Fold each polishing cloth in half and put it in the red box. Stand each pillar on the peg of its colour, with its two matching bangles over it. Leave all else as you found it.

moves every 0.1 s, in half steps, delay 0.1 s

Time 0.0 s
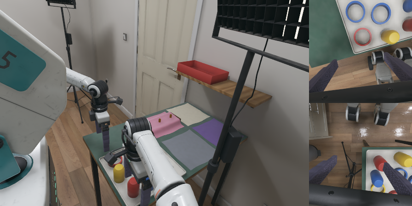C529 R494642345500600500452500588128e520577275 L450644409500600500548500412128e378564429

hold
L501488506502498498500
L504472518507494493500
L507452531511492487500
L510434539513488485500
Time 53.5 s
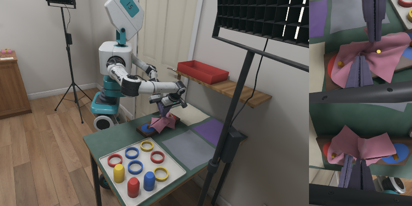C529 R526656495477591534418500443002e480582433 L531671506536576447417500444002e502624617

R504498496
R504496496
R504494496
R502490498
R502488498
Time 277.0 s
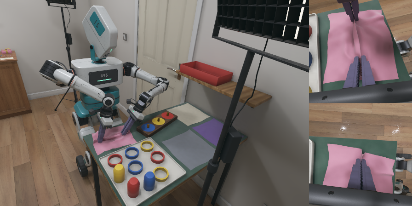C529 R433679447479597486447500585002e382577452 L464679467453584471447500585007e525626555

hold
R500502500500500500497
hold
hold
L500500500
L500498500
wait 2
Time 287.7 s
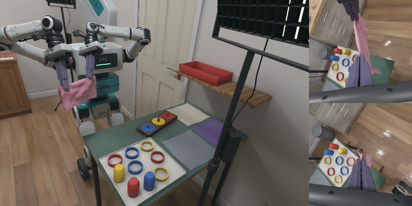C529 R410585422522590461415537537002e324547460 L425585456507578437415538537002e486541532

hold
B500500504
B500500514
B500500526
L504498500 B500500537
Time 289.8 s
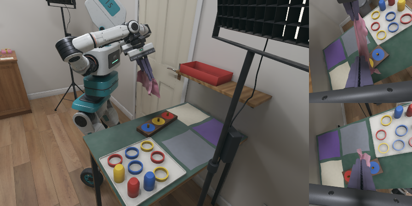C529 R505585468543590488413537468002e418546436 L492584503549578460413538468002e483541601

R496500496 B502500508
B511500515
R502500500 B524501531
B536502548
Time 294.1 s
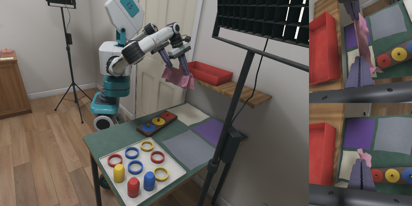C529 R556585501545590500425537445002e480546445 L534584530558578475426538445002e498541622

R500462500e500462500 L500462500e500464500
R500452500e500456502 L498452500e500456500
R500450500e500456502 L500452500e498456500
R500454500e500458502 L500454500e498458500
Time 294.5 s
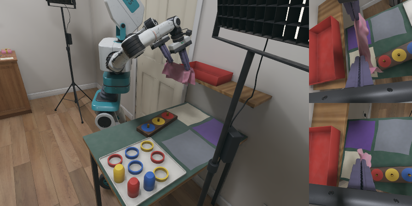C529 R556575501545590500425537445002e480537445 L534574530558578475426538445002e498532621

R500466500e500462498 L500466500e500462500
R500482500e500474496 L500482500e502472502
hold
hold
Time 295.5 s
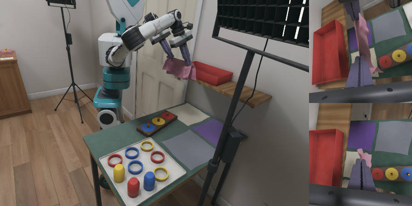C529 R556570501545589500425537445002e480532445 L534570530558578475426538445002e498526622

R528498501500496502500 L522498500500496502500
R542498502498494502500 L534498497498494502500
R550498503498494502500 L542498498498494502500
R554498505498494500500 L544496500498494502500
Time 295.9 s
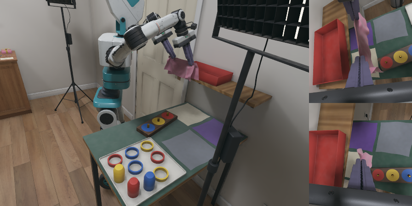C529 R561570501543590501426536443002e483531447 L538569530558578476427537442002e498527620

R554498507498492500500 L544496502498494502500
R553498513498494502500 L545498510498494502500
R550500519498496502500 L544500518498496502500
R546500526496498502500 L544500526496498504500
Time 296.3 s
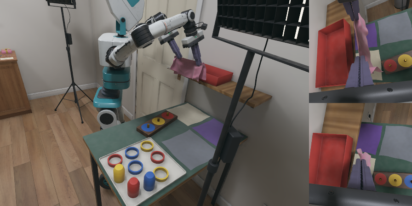C529 R573569502541591502429534439002e490529454 L548569531557579478429534439002e500530619

R543500532e532484549 L543502532
R543502534498500500500e531486551 L541500536498500502500
R541502534498500502500 L539502536498500504500
R541502534498500502500 L541502536e504508524
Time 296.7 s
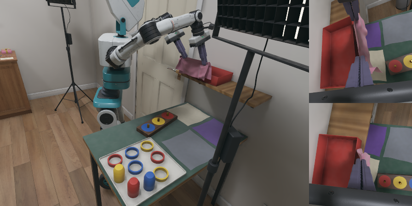C529 R582570509540592500429531437002e498526464 L557569537556579476428532438002e502533624

R541502534496500502500 L541504536498498504500e504508522
R539508534496500502500 L539508534e506514523
R539514532498500502500 L539514532496500504500e508518523
R537524530498500502500 L537522530
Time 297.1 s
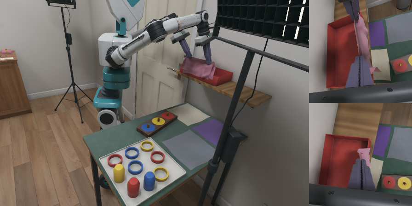C529 R591571517537593498428528437002e506526477 L566570545554581475428528437002e503536629

R536532527496500502500 L534530527498500504500
R532536525496500502500 L532534527498500504500
R530536523496500502500 L530536527496500504500
R530536523498500502500 L530538525
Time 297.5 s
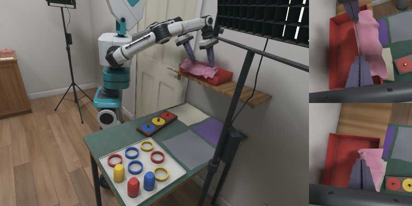C529 R599577523535594496427524436002e512530488 L574576551551581473427525436002e505541633

R530538523498500502500 L530538525498500502500
R530538523498500502500 L530540523
R530538523 L528538523498498502500
R524530518498500500500 L520530518
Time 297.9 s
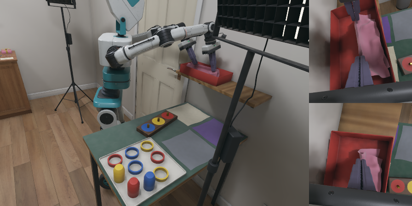C529 R605586528533594495426522436002e517536498 L581585556550582471426522436002e507547637

R517520512 L515520511500500502500
R508510505 L508510505
hold
hold
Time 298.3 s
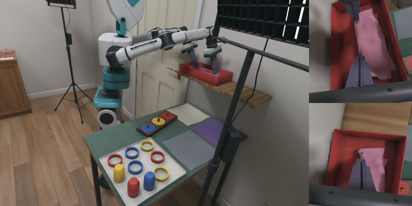C529 R609591531532594494426521436002e520541505 L585590559549582471426521435002e508551638

hold
hold
hold
R506504503 L504502504
R509508507500500498500 L507508509502500498500
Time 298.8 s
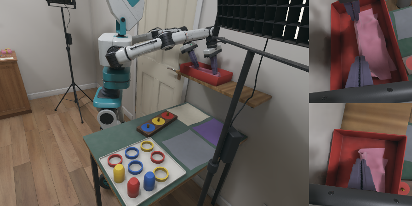C529 R609591531533594494426521436002e520541504 L584590559549582471427521435002e508551638

R515514509502500496500 L513514513504500496500
R519516510502500496500 L517516516504500496500
R521516512504500496500 L519516516504500496500
R521514514503500494500 L518516518504500496500
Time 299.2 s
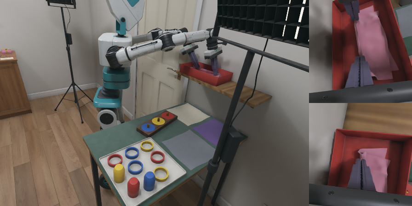C529 R612594533534594496427524436002e521545509 L588593561551581473427524436002e508552639

R517512510502500496500 L513512513502500496500
R512508505 L509508509
R508504503500500498500
L500502504502500500500
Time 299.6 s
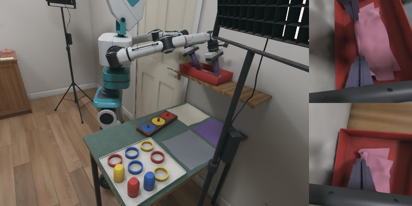C529 R615596535536593498427527437002e521547512 L590595564553580473427527437002e508554639

hold
hold
R502502496500500500514 L500502502500498500514
hold
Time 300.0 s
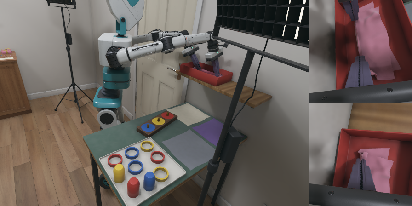C529 R616596536537593498428527436002e522547512 L590595564553580474427528437002e508554640

L500502502502500502500
hold
L498498498
R498500502 L498498498
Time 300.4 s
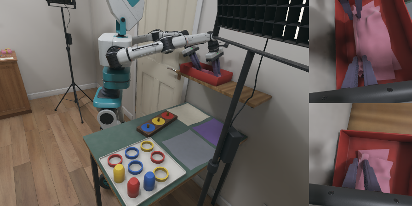C529 R616596535537593498428527437016e522547512 L590595564553581474427527437016e508554639

hold
hold
hold
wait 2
R508498505505500494500 L506498505505500494500e496490502
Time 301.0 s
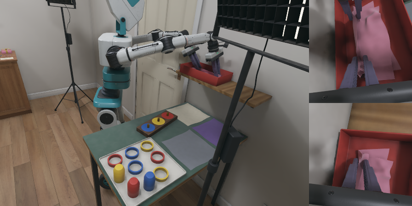C529 R616596535537593498428527436016e522547511 L590595564553581474427527437016e508553639

R511494509511500489500 L511496509509500489500
R515490511516500483500 L515492511514500483500
R517486514518500480500 L515488511516500479500
R511478513516500483500 L511478509514500483500
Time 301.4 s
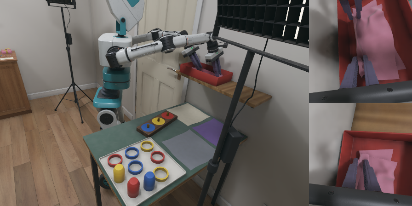C529 R619594537546589505431539439016e520543499 L593594566561577480431539440016e507551639

R503470506511500491500 L505470507509500489500
R500462502507500495500 L500464502
R496462498 L496462498502500498500
R491462493498500502500 L491462491500500500500
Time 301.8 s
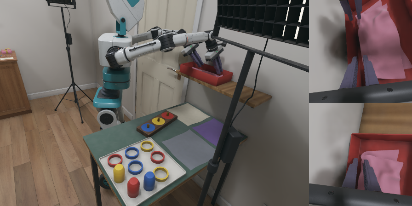C529 R619589538552585511434548443016e519541495 L594588567566573485434547442016e507548639

R487466487 L487464489498500504500
R483468484495500506500 L483468484495500506500
R480470480493500507500 L480470480493500507500
R478472482493500507500 L478472480493500507500e495480489
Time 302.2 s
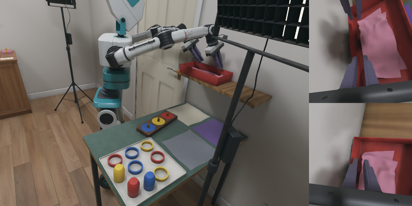C529 R617581536550586509433545442016e518538495 L591580565565575483433545441016e506545637

R478472482493500507500 L478472482493500507500
R476472482493500509500 L478472482493500507500
R478474482493500507500 L480474482493500507500
R483478484495500506500 L483480484495500506500
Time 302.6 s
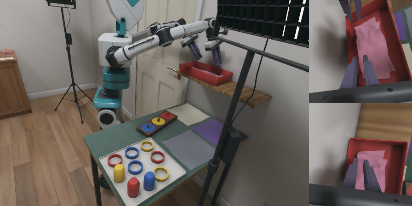C529 R612575532545589505430538440016e516534497 L586574560560577480430538439016e505541635

R489486489495500506500 L487484489498500504500
R494494495
L500498500498500502500
hold
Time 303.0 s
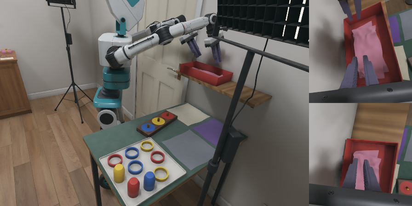C529 R609571529542591502429534438016e515533499 L583570558558579478429535438016e505539633

L500500500500500500500
R500502500500500500493 L498502500500500500484
R496510496498500500500 L490510495500498504500
R493522489496502502493 L481522488497498512500
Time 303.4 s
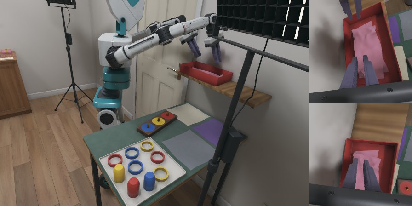C529 R609571529541591502429534438016e515533499 L583571558557579477429534438016e505540633

R488534481492502503500 L472536481496498518500
R486544477489502505500 L464544481496498522500
R486546477489502505497 L462548480494498524500
R486548481489500505500 L463550483494498522500
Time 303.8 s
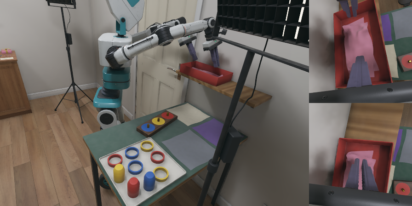C529 R607578526540592497428529437008e515533493 L577578555548584476427524436000e506542631

R490552483492500503497 L473554487494498518500e508520503
R493554489 L481554492497500512500
R497546494500500502497 L488544497497500508500
R498532496500500502500e500504496 L492532499
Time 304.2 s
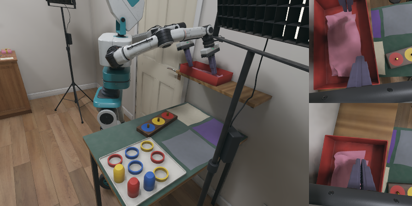C529 R604589522538592491427524436000e515535488 L571589552537589473425511434000e508547632

R498514498
R498502502 L498504500
hold
L500500500500500502500
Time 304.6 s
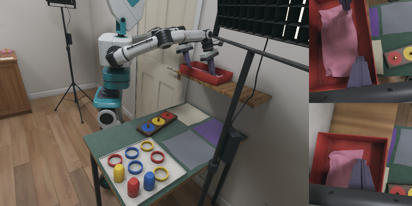C529 R604594522537592491427523436000e515536488 L570593552536589473425510434000e508549633

hold
R500500500
hold
R500502500498500502500 L500504500
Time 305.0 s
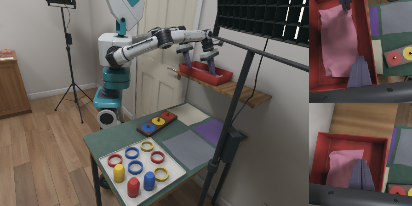C529 R604594522537592491427523436000e515536488 L570593552535590473425509434000e508549633

R502506500498500504500 L502508502498500502500
R502508502495500506500 L502512504496500502500
R502508502495500506500 L502514504496500504500
R500508502496500504500 L500514504
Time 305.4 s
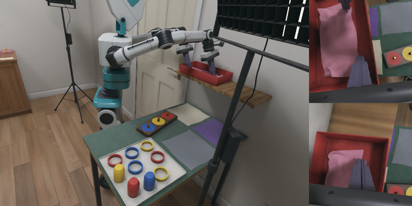C529 R604595522534593489426519435000e516537490 L570595552534589471425507434000e508551634

R500506500 L500510504498500502500
hold
hold
hold
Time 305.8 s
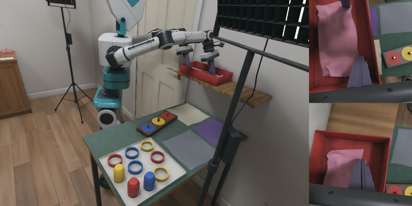C529 R604596522533594488426518435000e517537492 L570597553533590470425505434000e509552635

R500500498500500502500
L502502498
L502504498
hold
L500504500
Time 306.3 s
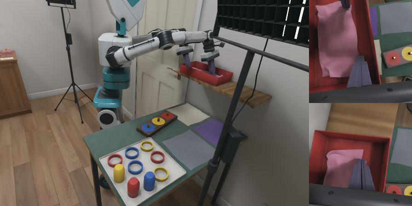C529 R604596522532594488426517435000e517538493 L570597552533590470425505434000e509553635

L502504500
hold
L500500498
hold
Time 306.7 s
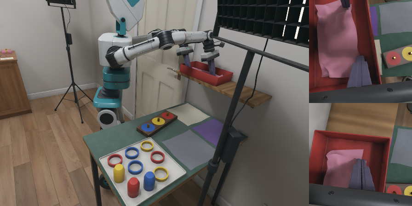C529 R604596522532594487426517435000e517538493 L571598552533590470425505434000e509553635

hold
hold
L502502500
R500502500
L500504498
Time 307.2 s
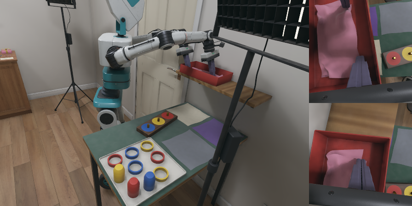C529 R604596522532594487426517435000e517538493 L571598552533590470425505434000e509553635

R502502500
L500504500
L502504500
R500502500 L502506498
hold
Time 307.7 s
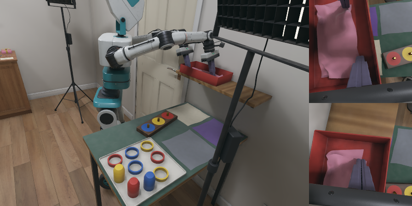C529 R604596522532594487426517435000e518538493 L571598552533589470425505434000e509553634

hold
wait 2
R502506500
R502510500
hold
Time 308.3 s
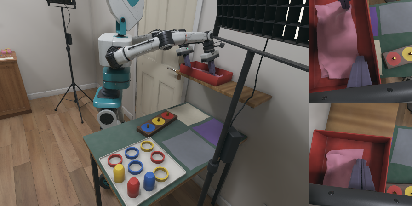C529 R604597522532594487426517435000e518538493 L571598552533589470425505434000e509553634

R500504498
hold
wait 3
R502502500
R502504500
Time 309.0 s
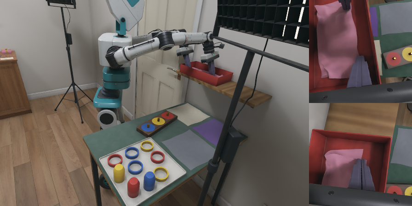C529 R604598522532594487426517435000e518539493 L571598552533589470425505434000e509553634

hold
hold
hold
R502502500
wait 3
R500504500
R502506500
R506506497
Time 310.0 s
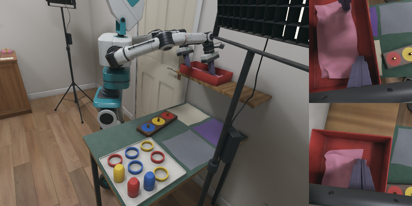C529 R605598522532594487426517435000e518539493 L571598552533589470425505434000e509553634

R509506495
R513506491
R513506491
R513504491 L502508500
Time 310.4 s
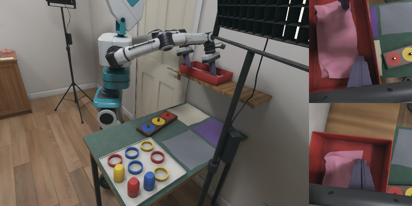C529 R606598521532594488426517435000e518540494 L571598552533589470425505434000e509553634

R513506491
R515506491
R515506493
R515506493
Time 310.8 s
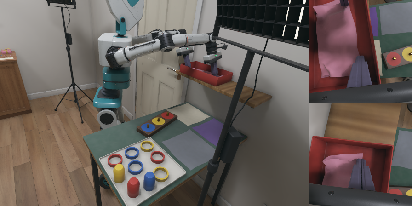C529 R608598519532594488426517435000e519541495 L571598552533589469425505434000e509553634

R515506491
R515506491
R513506491
hold
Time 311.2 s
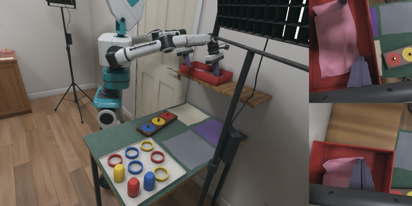C529 R611598518532594488426517435000e520543498 L571598552533589469425505434000e509553634

hold
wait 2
L500500500
L500494500
L502488500
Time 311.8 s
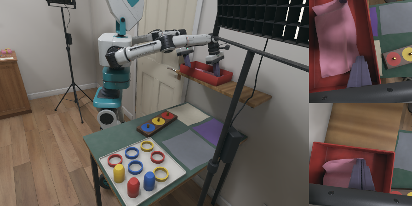C529 R611598517532594488426517435000e520543498 L571598552533589470425505434000e509553634

L502486500
L502490500
hold
hold
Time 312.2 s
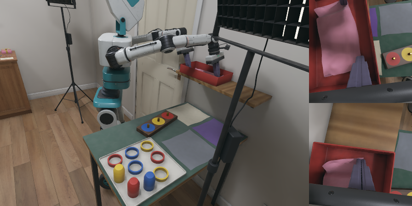C529 R611598517532594488426517435000e520543498 L571596552533590470425505434000e509552633

hold
R502492498 L500492500
R502480498 L500484500
R502482500 L500486500
R500492500
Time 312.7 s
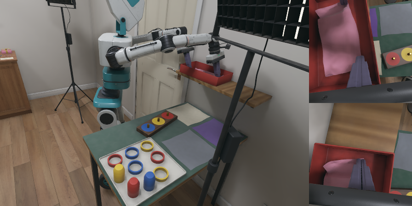C529 R612596517532594488426517435000e520543499 L571594552533590470425505434000e509551633

hold
hold
R500486500500500498540 L500490498502500498540
R496470500502500496540 L500476498502500498540
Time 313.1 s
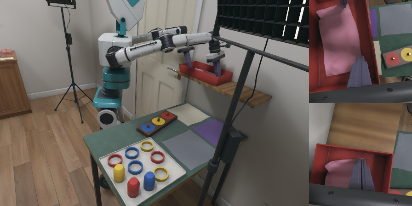C529 R612595517532594488426517435000e520543499 L571593552533590470425505434000e509551633

R494456497502500496540 L500462496502500496540
R492448495503500494540 L501454494504500496540
R490446497505500494540 L503452492506500497531
R487446493506500497540 L501452488506500497500
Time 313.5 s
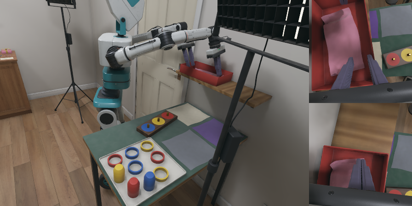C529 R610585517536593489426521436001e517537496 L571584551535590472425509434056e507545628

R481448488506498499540 L502450482509500495500
R477452486506498499526 L504452478509500495500
R473452483508498499500 L504452474511500495500e480464440
R473452483508498499500 L502452476511498495500
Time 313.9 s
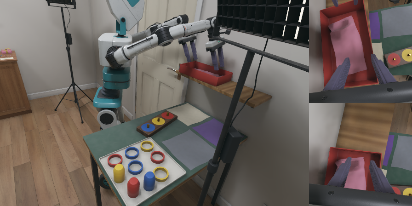C529 R607575515538592493427525436058e514532491 L572575547537590477425514435059e506540620

R473452483508498499500 L502454476511498495500
R475458486508500499500 L502468482
R485474491504500500500 L501486492502500498500
hold
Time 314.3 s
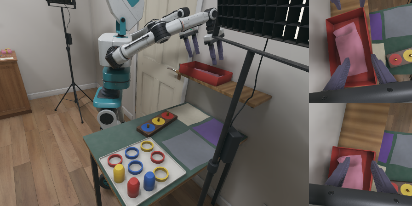C529 R600564511539592500428531437058e509528483 L572565542540590483426521436059e500534606

hold
L502500500
hold
hold
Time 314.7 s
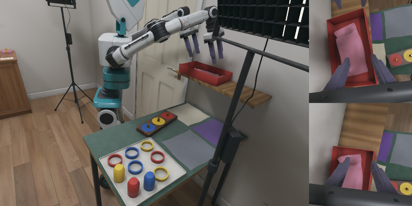C529 R600564511539592500428530437058e509528484 L572565543540590484426521436059e500534606

R490498499 L488498503500500498500
R476498496498500498500 L474494504502500496500
R463496490498502496500 L459490506502500496500
R455494490498502496500 L449488505502500496500
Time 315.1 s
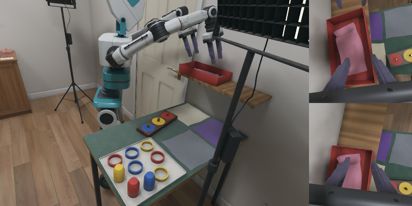C529 R598564510539592499428530437058e507527480 L570565543542590484427523436059e501533610

R453496490498502498500 L447486509502500496500
R455498492498502498500 L449488509502500496500e491478535
R463498492 L459492508502500496500
R474498494498500500500 L472494503
